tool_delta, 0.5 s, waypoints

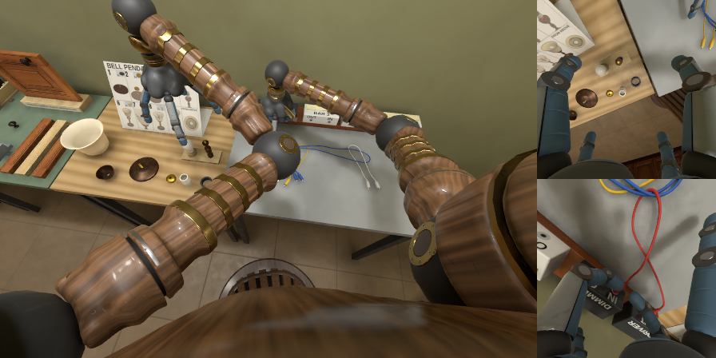R 37 737 700, 3 98 21, -99 0 14, 19, tips 0 -19 163, 146 0 158, 0 20 163, -146 0 157. L -276 512 514, 0 100 0, 98 0 18, 195, tips 0 110 179, 110 0 179, 0 -110 179, -110 0 179. Base. Camera 798, 0 88 47, 100 0 0

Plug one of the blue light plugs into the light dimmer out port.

R540487441505503523501t500500500i500500500m500500500r499500500 L500500500
